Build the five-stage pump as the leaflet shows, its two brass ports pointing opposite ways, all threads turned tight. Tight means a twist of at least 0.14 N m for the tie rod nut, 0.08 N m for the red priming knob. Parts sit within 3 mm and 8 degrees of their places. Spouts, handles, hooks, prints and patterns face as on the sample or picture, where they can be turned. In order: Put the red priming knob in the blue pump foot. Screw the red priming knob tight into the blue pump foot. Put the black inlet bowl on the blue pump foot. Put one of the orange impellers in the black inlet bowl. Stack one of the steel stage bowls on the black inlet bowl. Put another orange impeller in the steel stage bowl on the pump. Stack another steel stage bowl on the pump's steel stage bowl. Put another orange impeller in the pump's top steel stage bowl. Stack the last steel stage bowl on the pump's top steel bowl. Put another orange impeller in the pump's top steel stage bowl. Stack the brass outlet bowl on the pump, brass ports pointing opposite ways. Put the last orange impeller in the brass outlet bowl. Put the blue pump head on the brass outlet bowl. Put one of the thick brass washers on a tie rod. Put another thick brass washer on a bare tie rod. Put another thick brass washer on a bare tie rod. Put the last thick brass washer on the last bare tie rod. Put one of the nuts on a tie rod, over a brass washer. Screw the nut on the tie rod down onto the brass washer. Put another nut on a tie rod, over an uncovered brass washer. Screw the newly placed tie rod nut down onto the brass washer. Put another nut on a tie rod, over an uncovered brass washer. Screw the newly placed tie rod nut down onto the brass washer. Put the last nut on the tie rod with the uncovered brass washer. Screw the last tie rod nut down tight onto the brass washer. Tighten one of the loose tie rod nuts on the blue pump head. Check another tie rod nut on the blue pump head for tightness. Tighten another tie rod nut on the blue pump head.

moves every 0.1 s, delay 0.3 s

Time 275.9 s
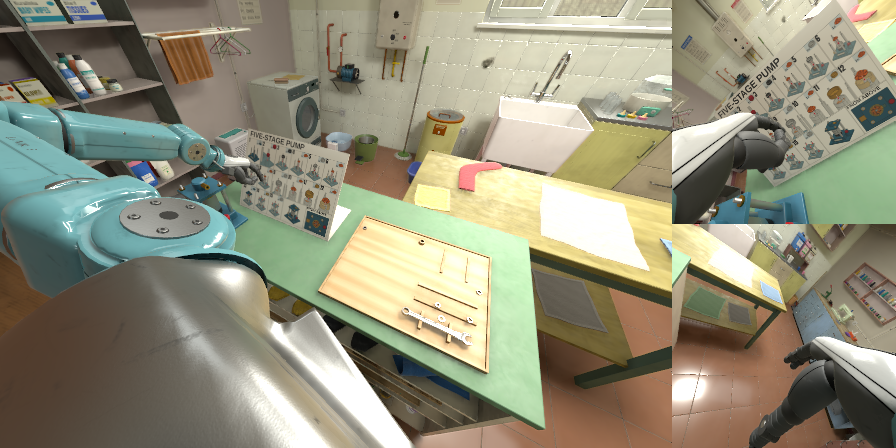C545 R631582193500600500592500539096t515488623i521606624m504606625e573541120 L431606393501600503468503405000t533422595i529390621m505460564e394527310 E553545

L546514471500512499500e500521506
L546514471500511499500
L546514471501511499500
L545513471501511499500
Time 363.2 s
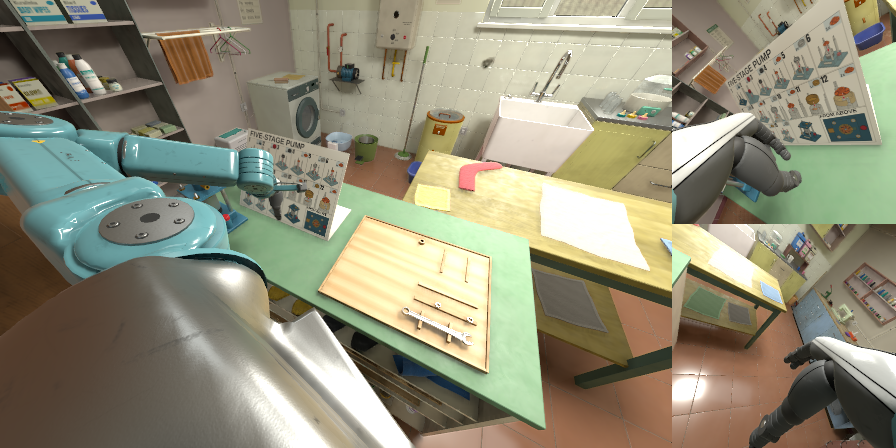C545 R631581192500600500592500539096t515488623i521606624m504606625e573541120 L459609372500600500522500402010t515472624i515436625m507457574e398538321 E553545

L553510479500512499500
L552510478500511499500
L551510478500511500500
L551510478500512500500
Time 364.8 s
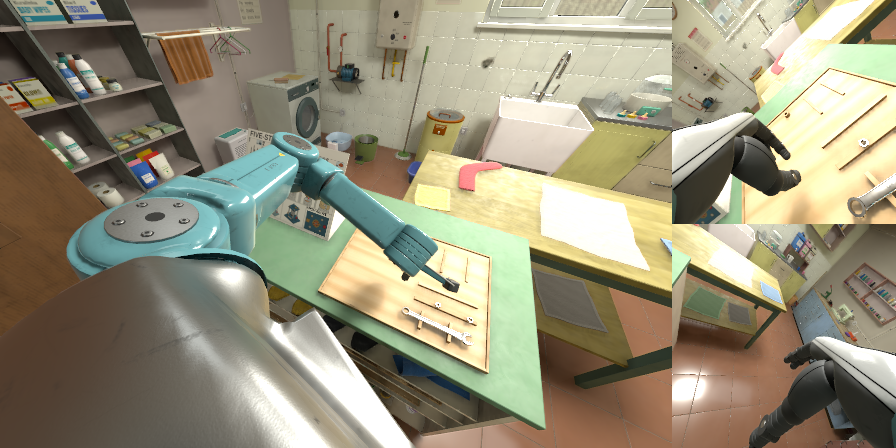C545 R631581193500600499592500539096t515488623i521606624m504606625e573542120 L546626333500600500455500411010t515471624i516436625m507456574e475559353 E553545

L526518484499507499500
L512520493
L503514499
L500506500
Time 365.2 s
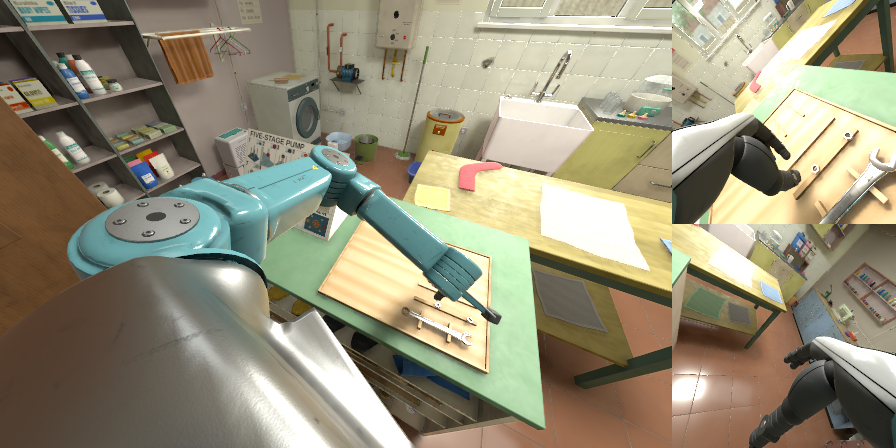C545 R631582193500600500592500539096t515488623i521606624m504606625e573541120 L564632322500600499442499419010t515471624i516436625m507456574e493563347 E553545

hold
hold
hold
hold
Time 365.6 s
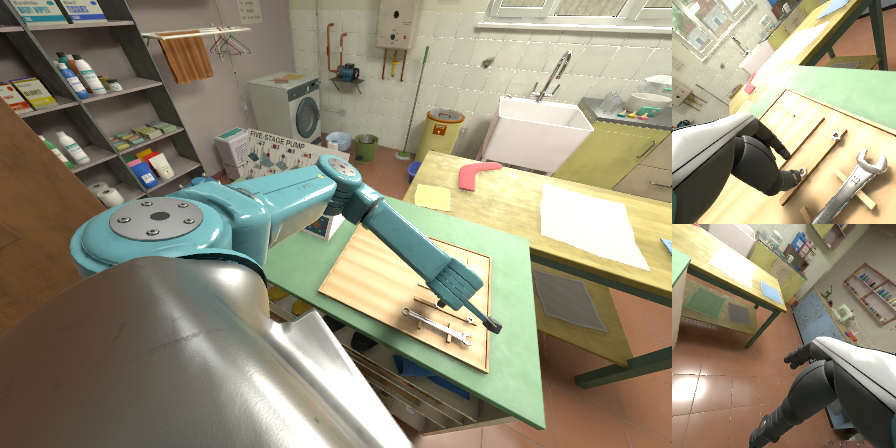C545 R631582193500600500592500539096t515488623i521606624m504606625e573541120 L566637322500600499441500419010t515471624i516436625m507456574e495566344 E553545

hold
L499510500501501501500
L499519499
L500521499
L500517500e503506496
L500511500
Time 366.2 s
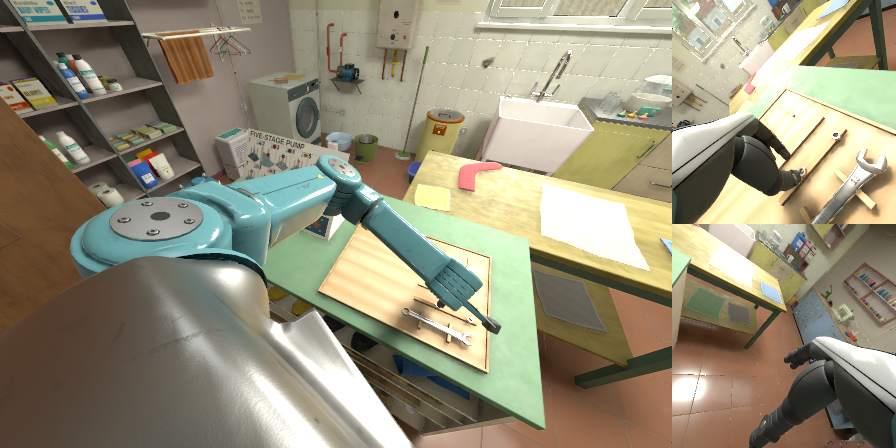C545 R631582193500600500592500539096t515488623i521606624m504606625e573541120 L566638322500600500440500420010t515471624i516436625m507456574e495567344 E553545

hold
hold
hold
hold
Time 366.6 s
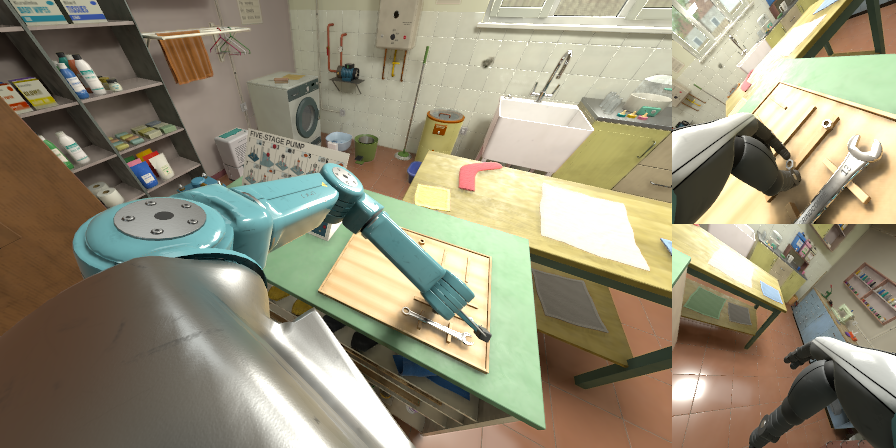C545 R631581192500600500592500539096t515488623i521606624m504606625e573541120 L566645321499600500440500420010t515471624i516436625m507456574e496570342 E553545

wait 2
Lt500496500i500504500
hold
Li500504500
Lt500497500i500505500
Lt500497500
Lt500497500i501505500
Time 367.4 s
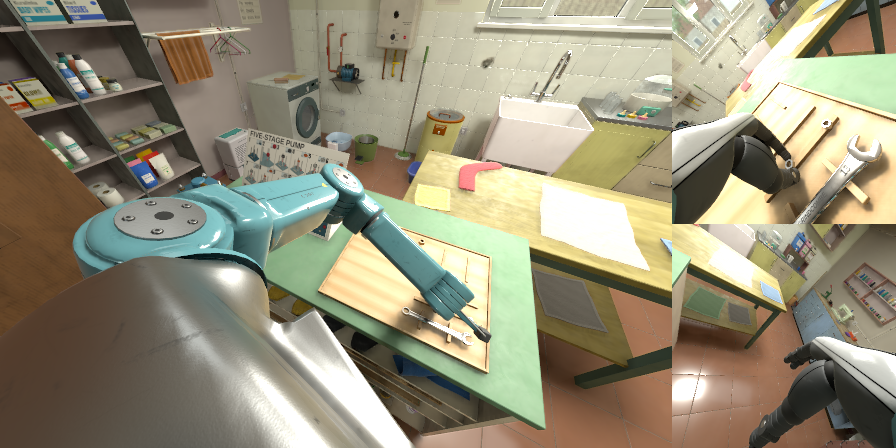C545 R631581193500600500592500539096t515488623i521606624m504606625e573541120 L566646321499600500440500420005t515468624i516439625m507456574e496570342 E553545

Lt500498499i500502499
Lt500494498i501506497m500501498
Lt501490497i502509496m500500497
Lt501491497
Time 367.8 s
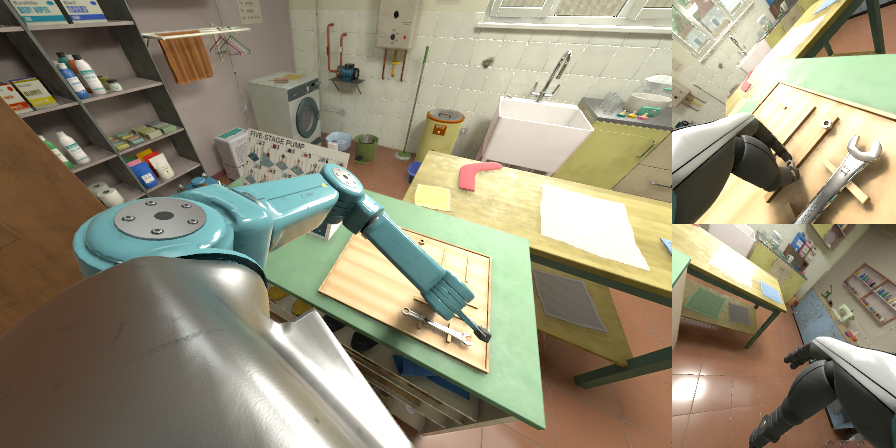C545 R631581193500600500592500539096t515488623i521606624m504606625e573541120 L566645321500600500440500420003t515466624i516441626m507456574e496570342 E553545

Lt501491497m500500497
Lm500500497
Lm500500497
Lm500500497
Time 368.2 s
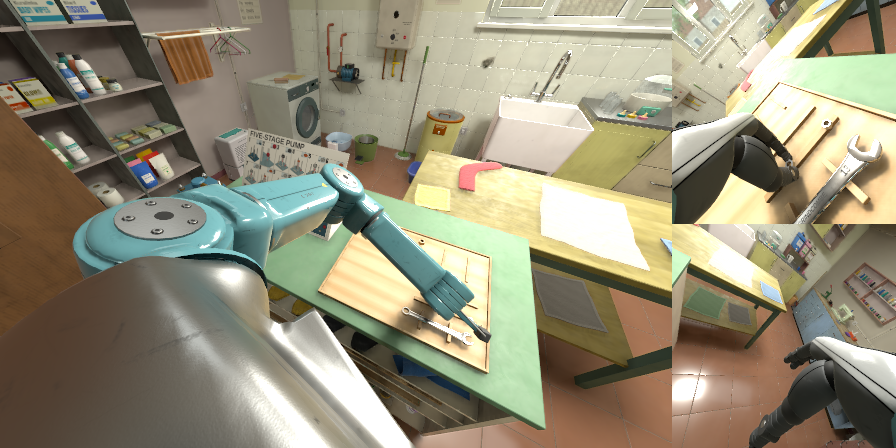C545 R631581193500600500592500539096t515488623i521606624m504606625e573541120 L566646321499600500440500420001t515466624i517442625m507456572e496570342 E553545

hold
L500494500m500500497
L500482500
L494470503
L484463509500498500500m500500497
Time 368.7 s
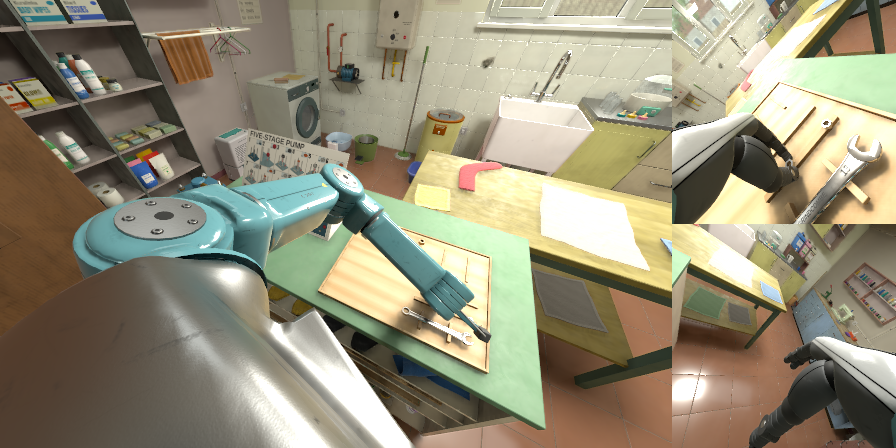C545 R631581193500600500592500539096t515488623i521606624m504606625e573541120 L566646321499600500440500420001t515465624i517442625m507456568e496570342 E553545

L471466516500495500500e474479519
L460477522500493500500e464483519
L453487525500493500500e456488517
L450491526500492501500e452489515
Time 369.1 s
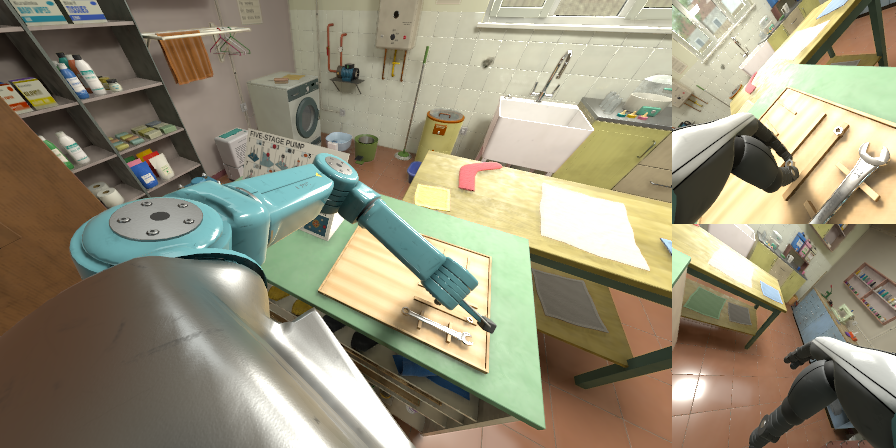C545 R631581193500600500592500539096t515488623i521606624m504606625e573541120 L563635323500600500441500419001t515465624i517442625m507456565e492565346 E553545

L450491526500492501500e450488511
L451490527500492500500e447487507
L451490527500492500500
L451491526500492501500t502491498m500499499
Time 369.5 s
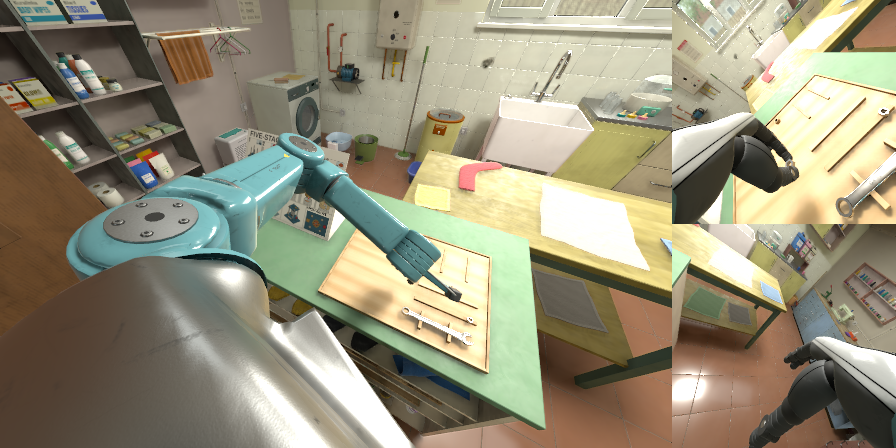C545 R631581192500600500592500539096t515488623i521606624m504606625e573541120 L544627333500600500450500414001t515465624i517442625m507456563e475559353 E553545

L451490526500492501500
L451490526500492501500
L451490526500492500500
L451490526500492500500
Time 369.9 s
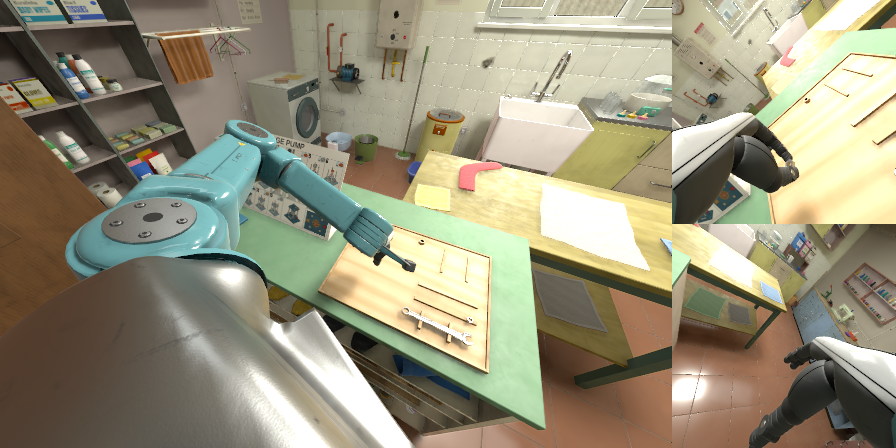C545 R631581192500600500592500539096t515488623i521606624m504606625e573541120 L523623344500600500460500408001t515465624i517442625m507456563e451554355 E553545

L451490527500492501500
L451490526500492501500
L452490526500492500500
L451490526500492500500e460489465
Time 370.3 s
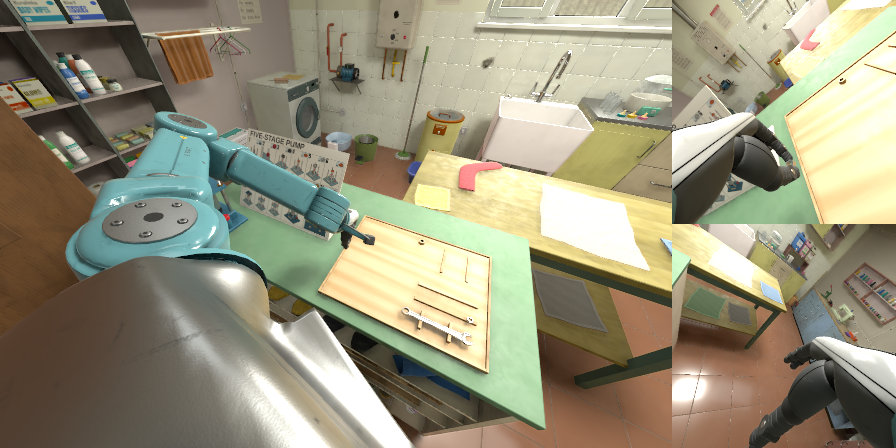C545 R631581192500600500592500539096t515488623i521606624m504606625e573541120 L502618355500600500471500404002t516465624i517442625m507455562e427547348 E553545

L451490527500492500500e465493464
L451490527500492500500e470494465
L451490527500492500500
L451490526500492500500
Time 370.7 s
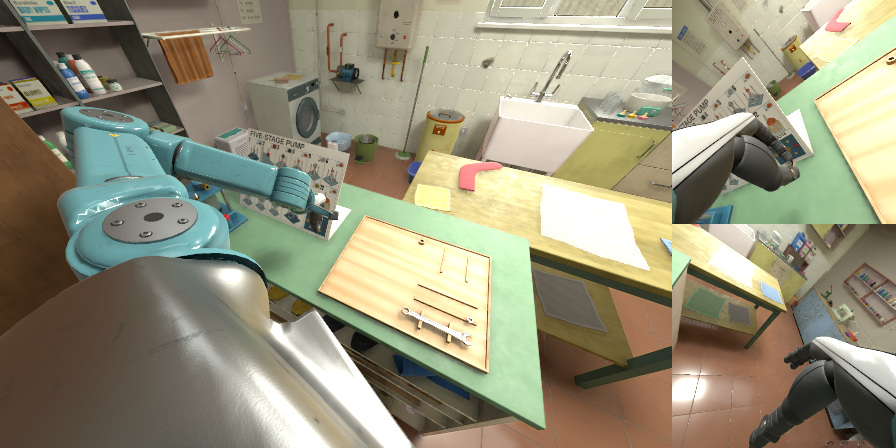C545 R631581192500600500592500539096t515488623i521606624m504606625e573541120 L482614366500600500482500402002t516465624i517442625m507455562e408541334 E553545

L451490526500492501500
L451490526501492501500
L451490526501492500500e491495482
L451490526500492500500e494497487
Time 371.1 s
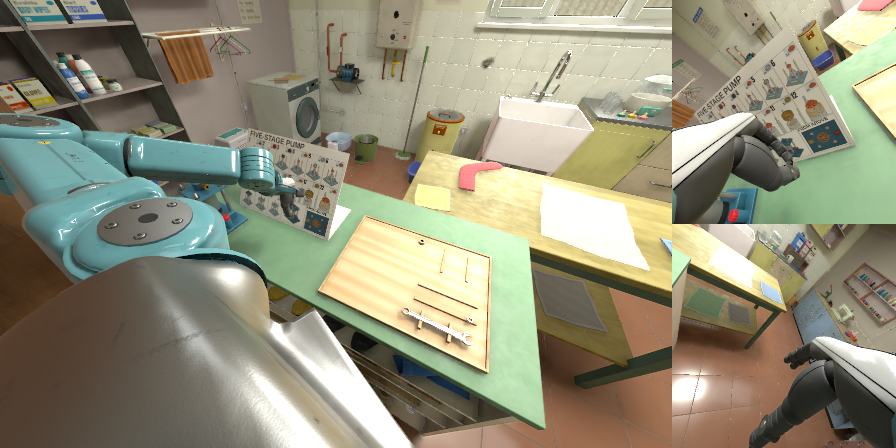C545 R631581192500600500592500539096t515488623i521606624m504606625e573541120 L461610377500600499494499400002t516465624i517442625m507455562e397538320 E553545

L451490527500492500500e496497491
L451490526500492501500e497496493
L451490526500492501500e499497497
L451490526501492500500e501499502
